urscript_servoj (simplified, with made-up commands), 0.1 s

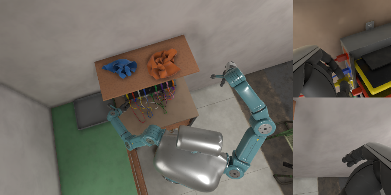R joints 136 6 -80 61 -90 102 -125, 473 -23 654, 0 0 -100, 100 0 0, 96, tips 15 -12 123, 21 106 124, 4 106 125. L joints -18 24 60 77 84 -81 95, 273 577 91, 94 -35 1, 0 3 100, 1, tips 19 -35 106, 19 -58 108, 7 -45 63. Torso joints 406. Base. Camera -89 114 1653, 27 21 -94, 39 -92 -9
right: servoj([2.3774, 0.1096, -1.3956, 1.0670, -1.5711, 1.7834, -2.1771])
right: rq_move(0)
right: set_thumb([0.015, -0.012, 0.123])
right: set_index([0.021, 0.106, 0.124])
right: set_middle([0.004, 0.106, 0.125])
left: servoj([-0.3162, 0.4274, 1.0406, 1.3371, 1.4699, -1.4145, 1.6518])
left: rq_move(252)
left: set_thumb([0.019, -0.035, 0.106])
left: set_index([0.019, -0.058, 0.108])
left: set_middle([0.007, -0.045, 0.063])
set_torso([0.406])
set_base([0.000, 0.000, 0.0000])

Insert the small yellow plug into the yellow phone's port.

right: servoj([2.3773, 0.1103, -1.3955, 1.0679, -1.5708, 1.7836, -2.1768])
left: servoj([-0.3027, 0.4327, 1.0353, 1.3253, 1.4614, -1.3988, 1.6616])
left: rq_move(255)
left: set_thumb([0.020, -0.041, 0.103])
left: set_index([0.020, -0.052, 0.105])
left: set_middle([0.007, -0.045, 0.062])
set_base([0.000, 0.000, -0.0003])
